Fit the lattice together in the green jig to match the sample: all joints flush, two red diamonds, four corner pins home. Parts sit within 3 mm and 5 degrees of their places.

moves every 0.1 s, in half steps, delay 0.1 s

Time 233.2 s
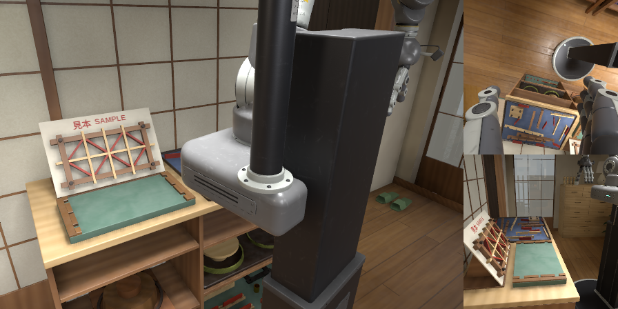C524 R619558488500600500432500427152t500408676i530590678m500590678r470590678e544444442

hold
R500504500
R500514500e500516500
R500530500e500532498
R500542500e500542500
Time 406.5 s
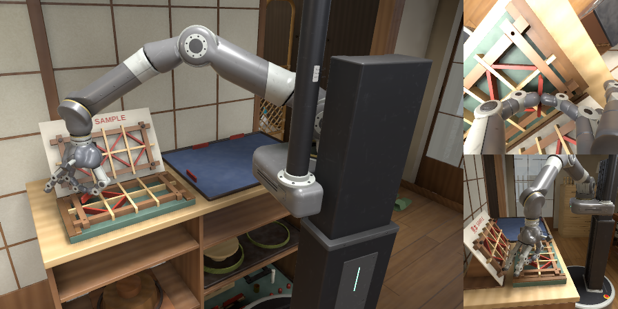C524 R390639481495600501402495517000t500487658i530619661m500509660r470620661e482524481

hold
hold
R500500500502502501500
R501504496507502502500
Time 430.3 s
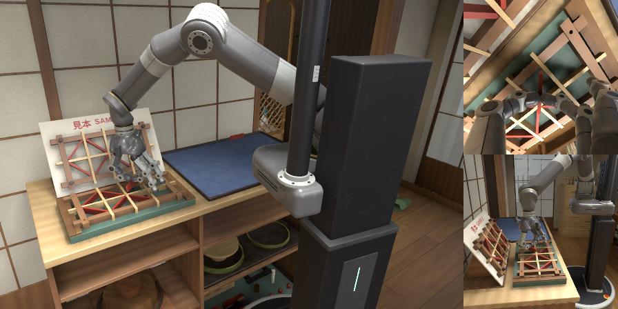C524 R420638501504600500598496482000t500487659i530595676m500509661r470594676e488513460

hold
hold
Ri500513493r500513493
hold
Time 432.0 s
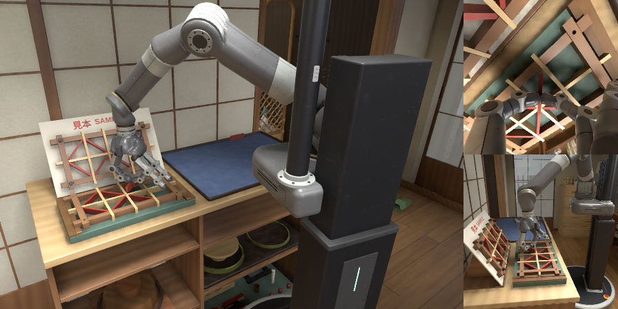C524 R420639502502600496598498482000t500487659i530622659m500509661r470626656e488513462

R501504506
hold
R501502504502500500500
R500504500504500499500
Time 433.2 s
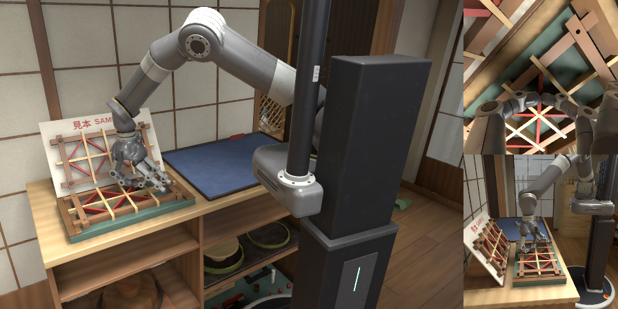C524 R420644502502600499598498482000t500487659i530622659m500509661r470626656e486515461

R500504500
hold
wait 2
Rt500508495i500502498m500488493
Rt500500501i500501500m500499500
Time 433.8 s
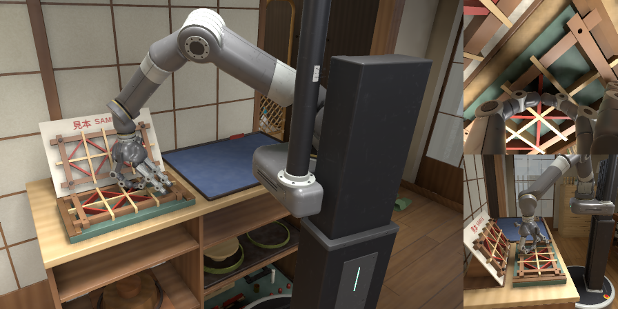C524 R420645502502600499598498482000t500487659i530622659m500509661r470626656e486516461

R500500500t500498500m500501500
Rt500497500m500503500
Rt500495500m500505500
Rt500494500m500507500
Rt500496499i500502498r500499500
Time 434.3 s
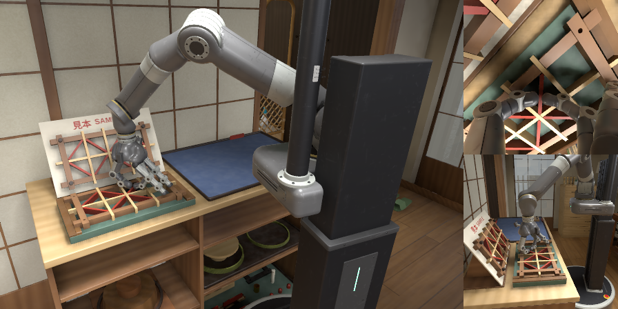C524 R420645502502600499598498482004t500484659i530621660m500512661r470626656e486516461

Rt500498499i500503497r500499501
Rt500500499m500501499
Ri500503498
Ri500505496
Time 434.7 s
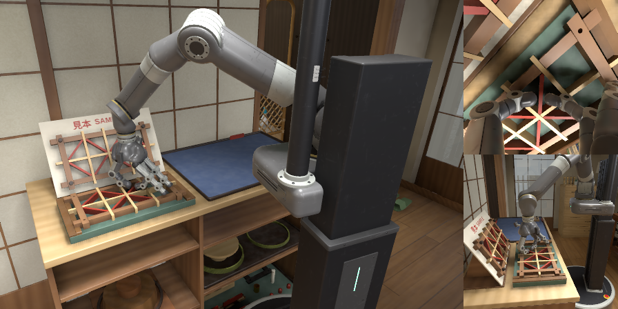C524 R420645502502600499598498482013t500481658i530621660m500517660r470625657e486516461

Ri500503497
hold
Ri500501499
Ri500503497
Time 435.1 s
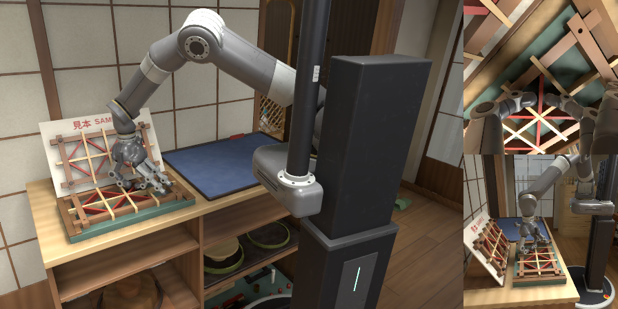C524 R420645502502600499598498482012t500481658i530622659m500517660r470625657e486516461

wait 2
R502484500
R502470501
R511464510
R520468522
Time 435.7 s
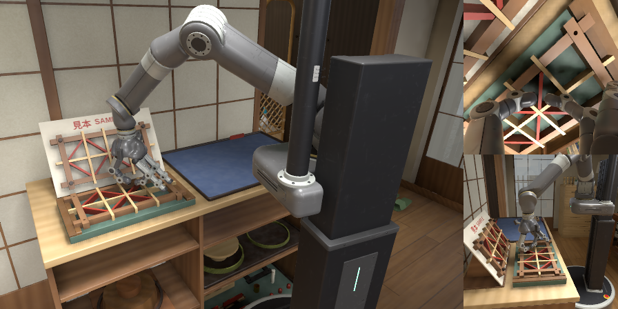C524 R421641502502600499598498482012t500481658i530622659m500517660r470625657e487514461

R534480539500504500500
R552494553500506498500
R561500568500506500500
R567500574500508500500
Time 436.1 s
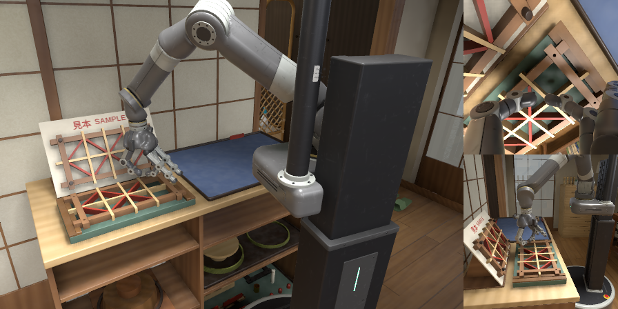C524 R430637512502600499598498480012t500481658i530622659m500517660r470625657e490508464

R572498579500510500500
R571500580500510498500
R569500582500512498500
R569500582500514500500
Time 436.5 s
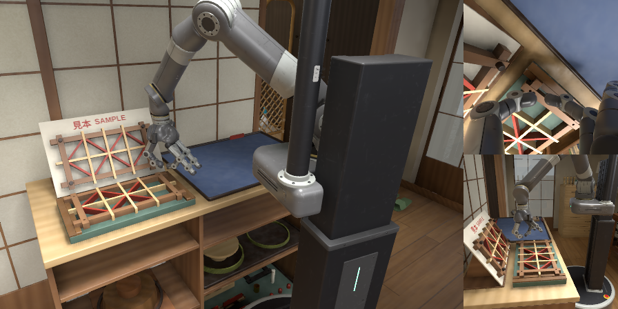C524 R443637527502600499596498473012t500481658i530622659m500517660r470625657e494504473

R568498585500516500500
R566498587500518498500
R563500590500520498500
R561500590502520500500
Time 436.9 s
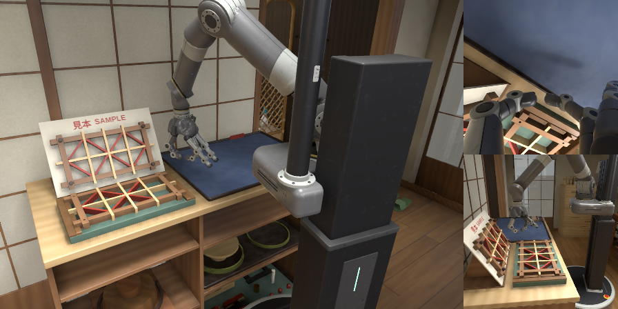C524 R459637546502600498592497462012t500481658i530622659m500517660r470625657e496503484

R561500592502522500500
R562500594500522500500
R559500599500524500500
R555498600500524500500
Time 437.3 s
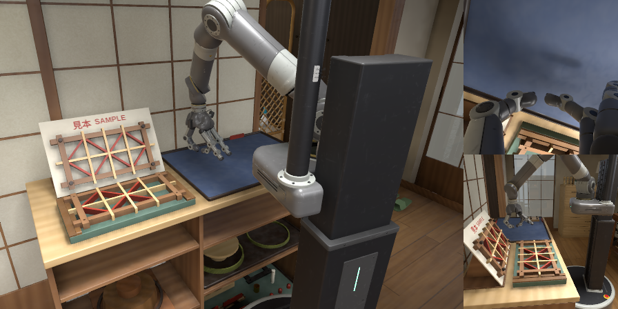C524 R474637569502600498584497445012t500481658i530622659m500517660r470625657e498505496

R555500600500522500500
R553500602502520500500
R552500607502518500500
R551500609500518500500
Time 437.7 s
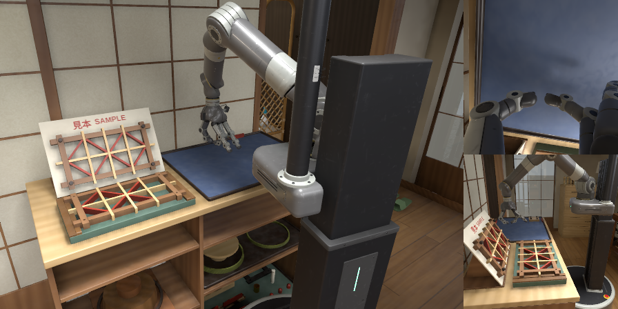C524 R486637592502600498573497432012t500481658i530622659m500517660r470625657e499512511

R549500610500516500500
R547500610502514500500
R547500612502512501500
R545500613502510501500
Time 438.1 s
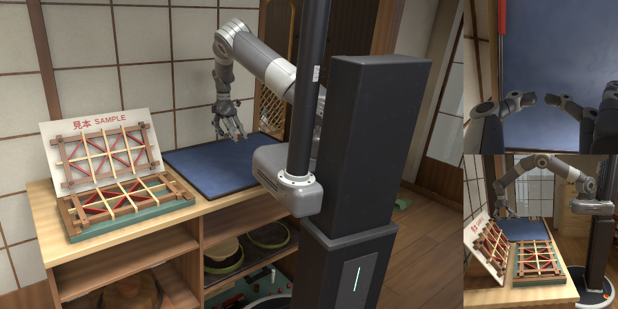C524 R497637616503600497565496424012t500481658i530622659m500517660r470625657e504523528

R543500609502508501500
R538500600502508501500
R533504587502506501500
R525512572502504501500
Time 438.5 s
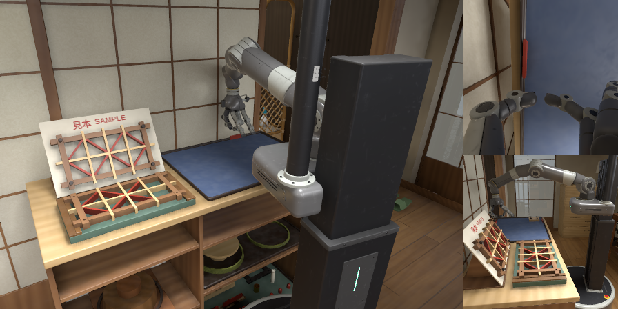C524 R506637639503600497559496420012t500481658i530622659m500517660r470625657e515538545

R521518563
R516522550500502502500
R513524536
R507518521502502501500
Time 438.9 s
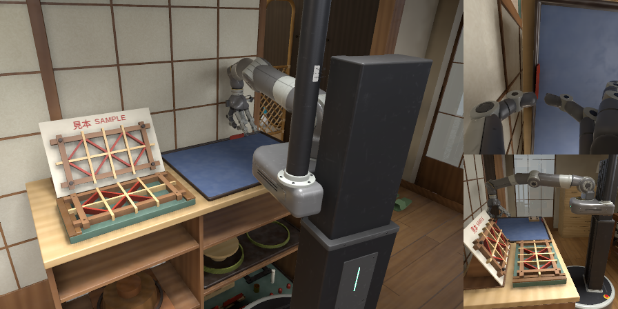C524 R511641650502600496558496419012t500481658i530622659m500517660r470625657e528556557

hold
hold
hold
R500500502
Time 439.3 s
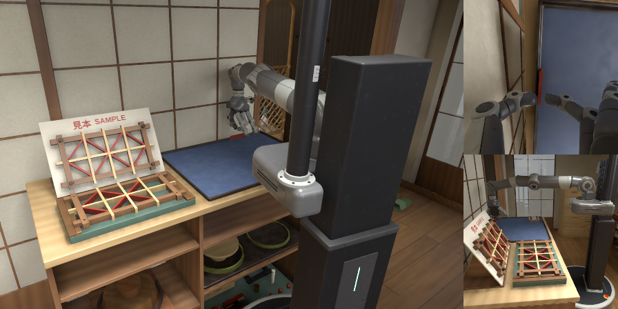C524 R511643653502600497557497418012t500481658i530622659m500517660r470625657e532561559

hold
hold
R500512500
R500524500
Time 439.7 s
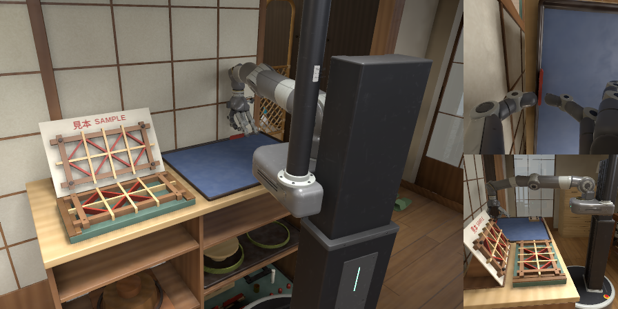C524 R511643653502600497557497418012t500481658i530622659m500517660r470625657e532561559

R500530500
R500528500
R502520500
R502512500
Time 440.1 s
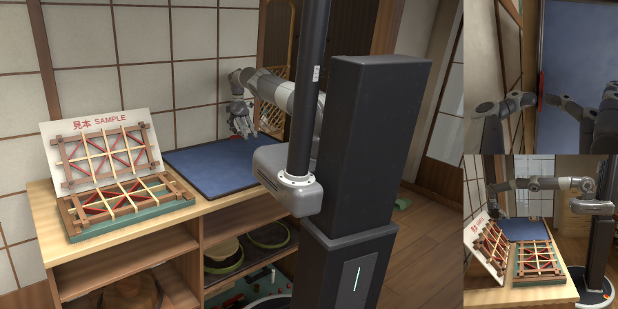C524 R511649653502600497557497418012t500481658i530622659m500517660r470625657e533565560

R500506500
hold
hold
hold
Rt500505500i500503497m500495500
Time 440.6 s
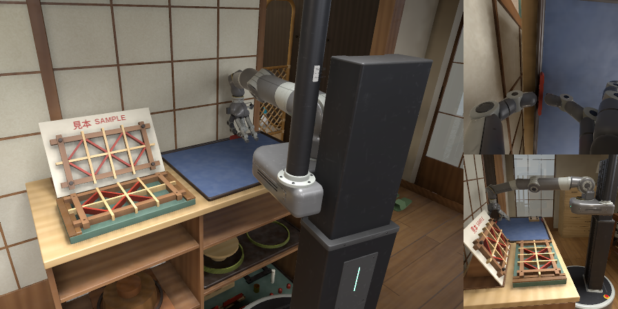C524 R512650653502600497557497418012t500481658i530622659m500517660r470625657e533566560

hold
Rt500505500m500495500
Rt500504500i500503497m500495500
Rt500504500m500495500
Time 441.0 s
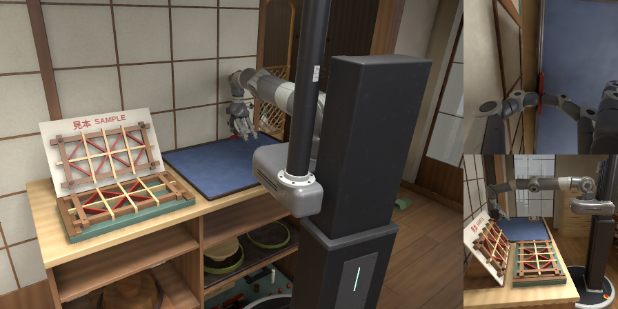C524 R511650653502600497557497418003t500486658i530621660m500512660r470625657e533566560

Rt500499500m500499500
Rt500501498i500502498m500495497r500499501
Ri500501499r500497502
Rt500504498i500501499m500495497r500496503
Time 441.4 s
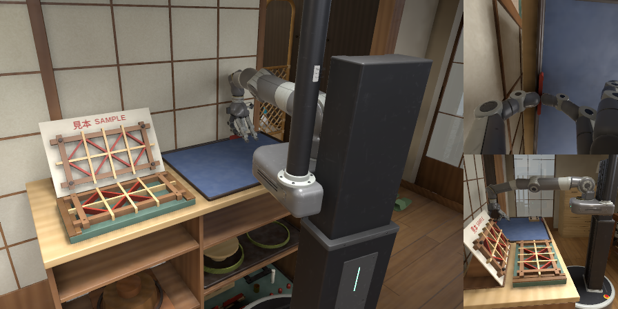C524 R511650653502600497557497418000t500486658i530620661m500510660r470624657e533566560

Ri500501499m500495498r500496503
Ri500501499r500495504
Rt500504498i500501499m500493497r500494504
Rt500505498i500501499m500492496r500494504
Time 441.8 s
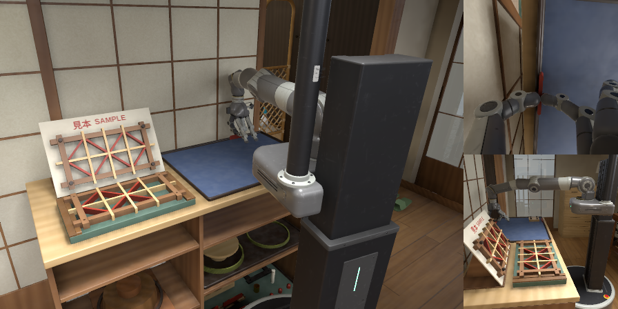C524 R511650653502600497557497418000t500487658i530618663m500510660r470618662e533566560

R500494500
R500478500t500506497i500501499m500491495r500497502
R499454496
R496430491t500507496i500501499m500489494r500497502
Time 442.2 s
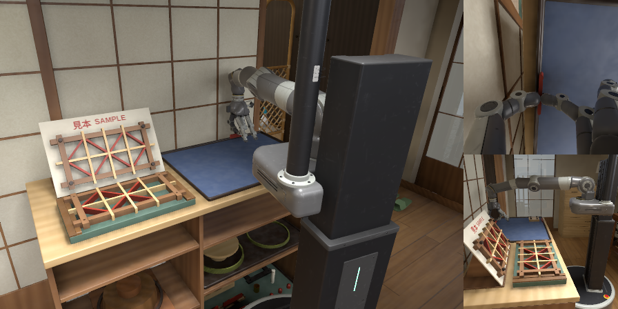C524 R511648653502600497557497418000t500487658i530615665m500510660r470613665e533564560

R489428478500498498500
R484448461500496498500i500502498m500488493r500497502
R479464447t500508495i500502498m500487492r500497502
R471478431500496498500
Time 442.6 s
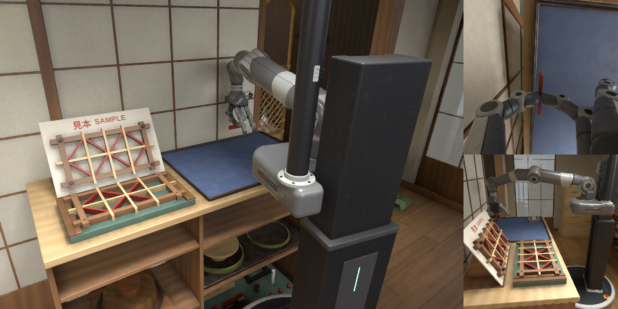C524 R509634647502600498559497419000t500487658i530611668m500510660r470610667e524548554

R465492414498492499500t500509494i500503498m500485491r500497503
R458498401498490499500t500510494r500496503
R456498391500490498500m500484490r500496503
R452500386500488498500i500501499m500483490r500496502
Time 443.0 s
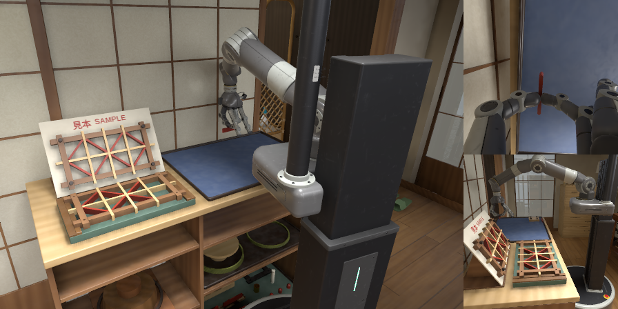C524 R501632627502600498563497423000t500487658i530612667m500510660r470607670e512530539

R451500382498484499500
R452500384498482499500t500512493i500499501m500482489r500497502
R452500384498480499500t500512492i500496502m500482488r500497501
R452500384498480499500t500513492i500496503m500481487r500497502
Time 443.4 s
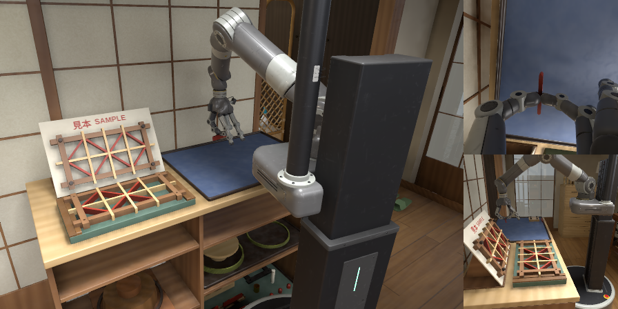C524 R490632602502600498572497431000t500487659i530612667m500509660r470603672e503515521

R452500384498478499500t500513491i500496502r500497501
R452500384498474499500i500496502m500480486r500497501
R452498384500474500500
R452498386500474500500t500514490i500495503m500478485r500497501
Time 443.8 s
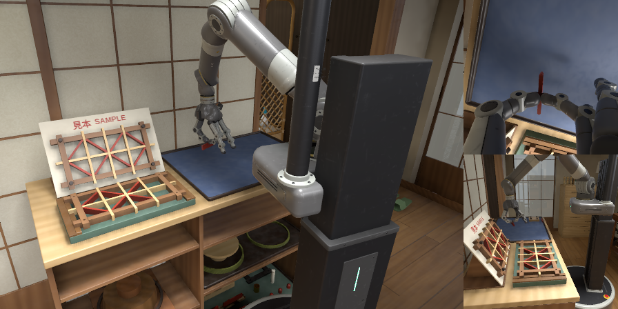C524 R480632579503600498583497444000t500487659i530606671m500509660r470599674e501505503

R454500386498474499500i500493504r500498501
R454502386498476499500
R452500386500480498500r500498501
R452498384500482500500
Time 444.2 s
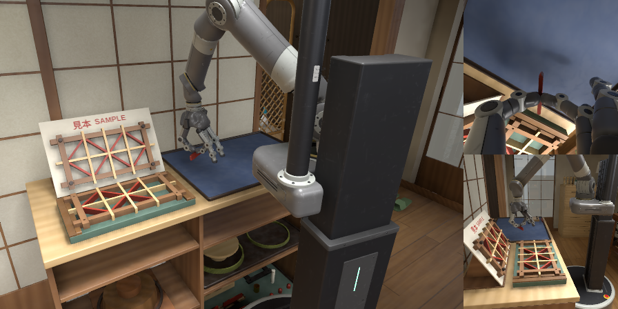C524 R468632550503600499593497462000t500487659i530599675m500509660r470596675e501498487

R452500384498482500500
R452500386498484499500i500498501r500499501
R454500384498486499500
R454500386500488500500
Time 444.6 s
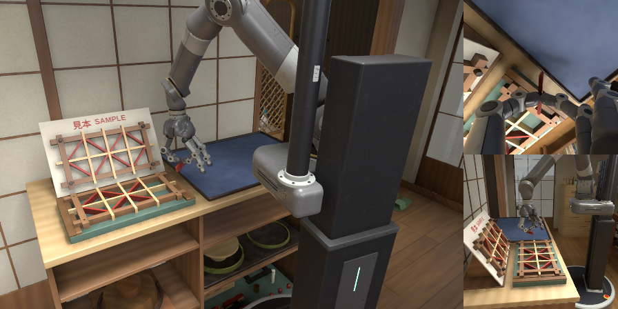C524 R457632525504600499597496475000t500487659i530598675m500509660r470595676e502495473

R455500389500492500500
R460506403498494500500
R467518424498494500500
R478526450
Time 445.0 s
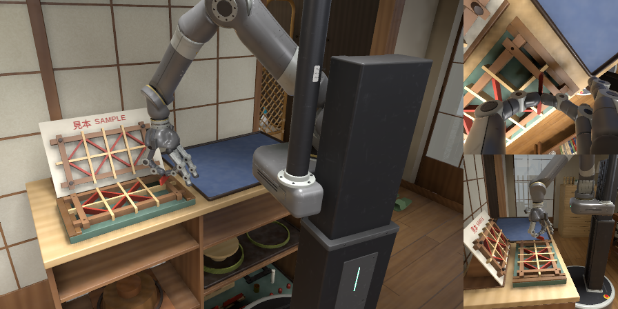C524 R448633502504600500598496481000t500487659i530597676m500509660r470595676e502495460

R490528474498498500500
R498520490
R500510498
hold
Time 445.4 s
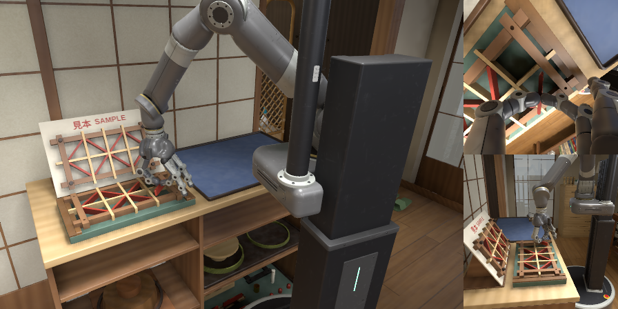C524 R445638496504600499598496482000t500487659i530597676m500509660r470595676e500499457

hold
hold
Ri500511493r500513493
Ri500513492
Ri500513492r500513492
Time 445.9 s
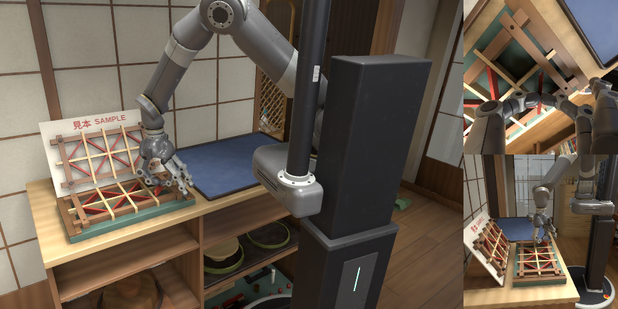C524 R445638496503600499598496482000t500487659i530602673m500509660r470601673e499499457

Ri500513491r500513492
Ri500512491r500513491
R500498502502500500500i500512491r500512491
Rr500511491
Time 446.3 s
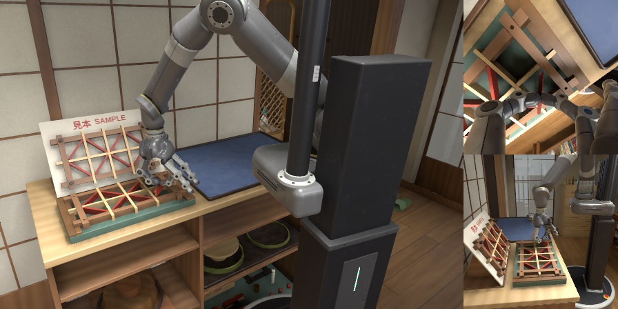C524 R445638496504600499598496482000t500487659i530618662m500509660r470617663e499499457

R502500500i500506495
hold
R500500500
hold
hold
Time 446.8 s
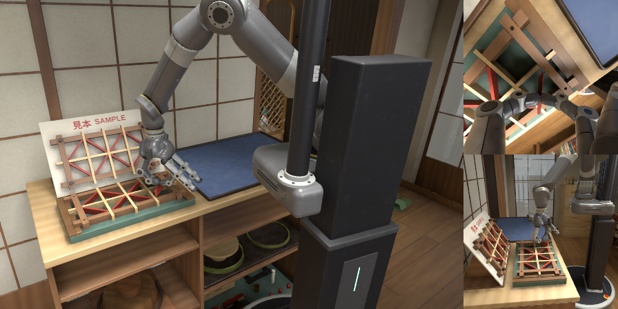C524 R445638497504600500598496482000t500487659i530626655m500509660r470627655e499499457

hold
R500504502497500503500
R501506504493500504500
R501506506493500504500
R501506504
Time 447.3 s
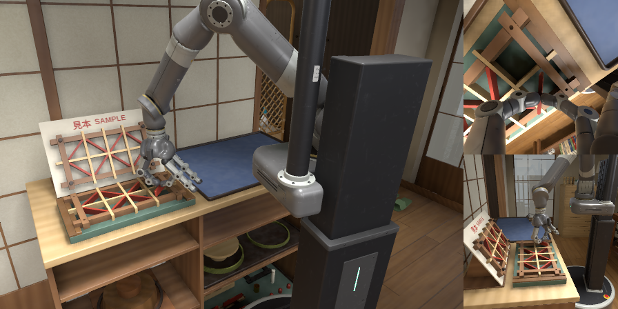C524 R445639497502600496598497482000t500487659i530626655m500509660r470627655e499499459

R500504502498500500500
R501502504
R501502506
R501504504502500500500
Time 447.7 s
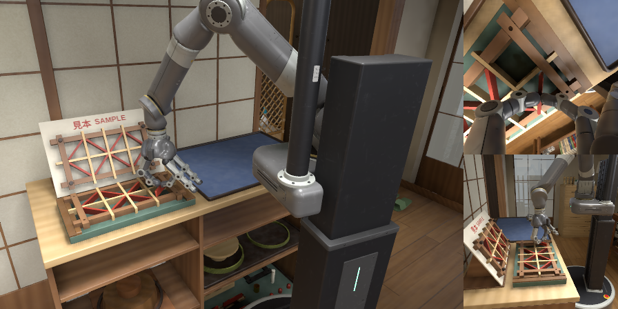C524 R446640498502600495598498483000t500487659i530626655m500509660r470627655e499499461

R500506500504500499500
R500508498506500499500
R501510496506500501500
R501510496504500501500
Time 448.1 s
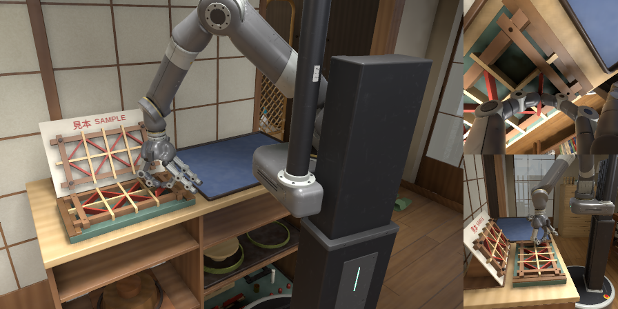C524 R445642498502600498598498483000t500487659i530626655m500509660r470627655e498500460

R501510498502500500500
R500512498
R500514498
R500500500
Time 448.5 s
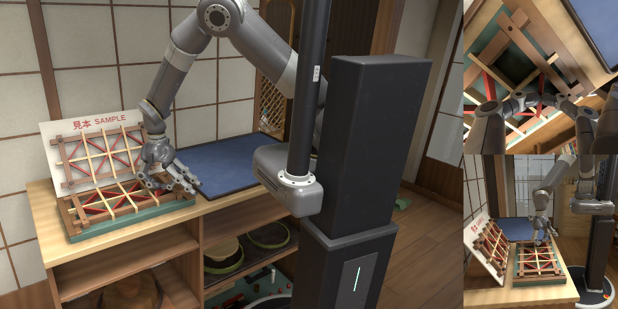C524 R445643498502600499598498483000t500487659i530626655m500509660r470627655e497500458

Rm500481489r500500499
R500500500
Rr500502498
hold
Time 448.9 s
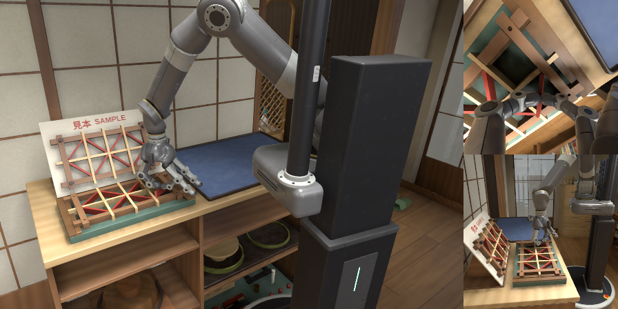C524 R446643498502600499598498483000t500487659i530626655m500509660r470623658e498500458

hold
R500488498
R500478498
R502474500
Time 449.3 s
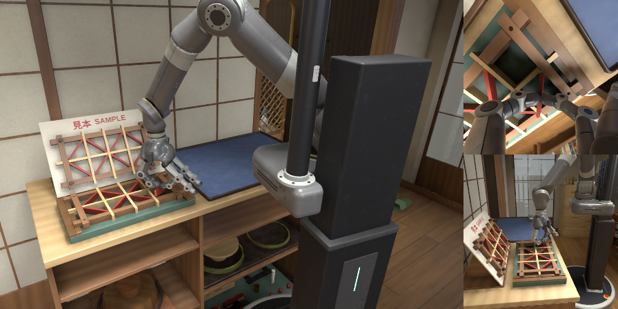C524 R445641497502600499598498483000t500487659i530626655m500509660r470626655e498500458

R502476500
R500484500
hold
hold
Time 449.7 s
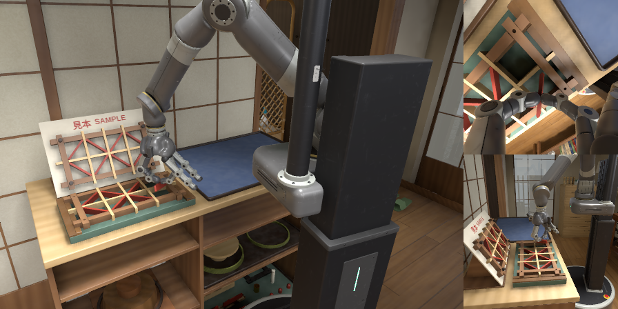C524 R446637497502600499598498483000t500487659i530626655m500509660r470627655e501497457

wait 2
R504500499
R506500499
R506498501
R506498501
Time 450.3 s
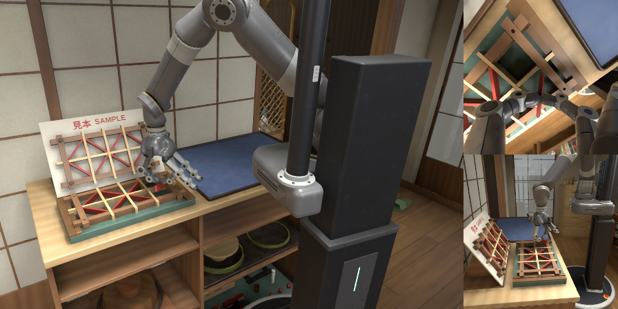C524 R446637497502600499598498483000t500487659i530626655m500509660r470627655e501497457

R506500501
R504500499
R502504500
R502508500
